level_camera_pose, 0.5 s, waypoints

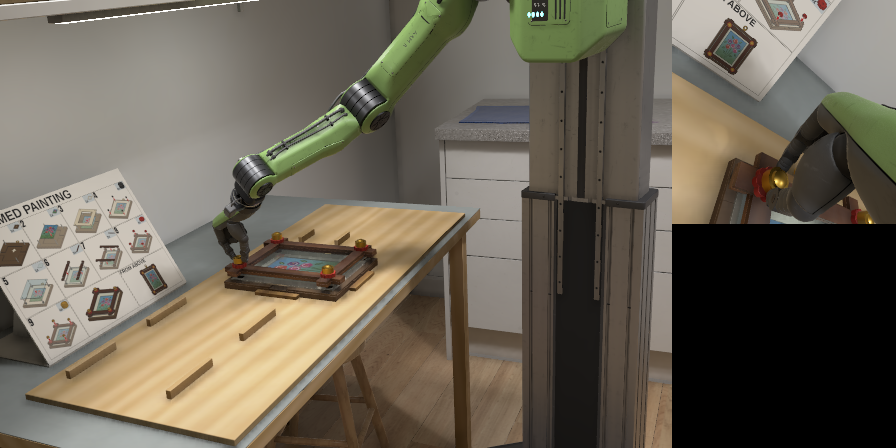R -255 566 1620, 13 98 16, -77 0 64, 9, tips 14 29 124, 16 62 126, 7 44 64, -10 41 57. Base. Camera 648, -2 30 95, 100 7 0
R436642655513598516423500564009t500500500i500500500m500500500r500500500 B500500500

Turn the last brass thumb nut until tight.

R436641655497600500491500600000t503517495i503482494m500501499r500501499
